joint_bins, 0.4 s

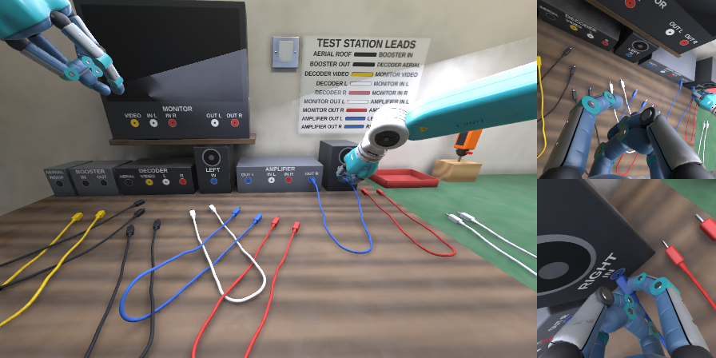R joints 77 45 -87 73 -126 46 62, 681 -240 870, 64 1 -77, -77 -3 -64, 0, tips 0 16 97, 11 0 122, 0 -16 74, -9 0 122. L joints 75 81 -50 129 -104 70 50, 471 245 1099, 62 -22 -75, 70 -26 66, 0, tips 0 -16 97, 15 0 123, 0 16 73, -15 0 123. Torso joints 427. Base. Head 0 20. Camera 169 0 1060, 94 0 -34, 0 -100 0

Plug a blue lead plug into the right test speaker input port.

127 131 128 135 125 130 132 0 128 128 128 128 128 128 128 128 128 128 128 128 128 128 128 129 128 128 128 0 128 128 128 128 128 128 128 128 128 128 128 128 128 128 128 128 128 128
